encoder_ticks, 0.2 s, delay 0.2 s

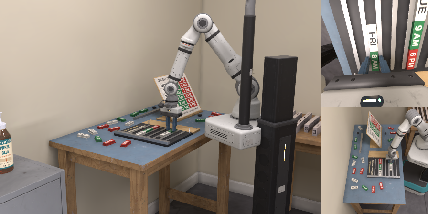R joints -50 31 130 2 19 116, 310 304 37, -1 0 -100, 92 38 -1, 29. Torso joints 545. Base. Camera -1411 1518 669, 81 -54 -24, -55 -83 0
1477,2400,3528,2067,2265,3367,29,545,0,0,2048

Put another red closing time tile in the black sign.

1596,2330,3598,2056,2266,3433,29,545,0,0,2048
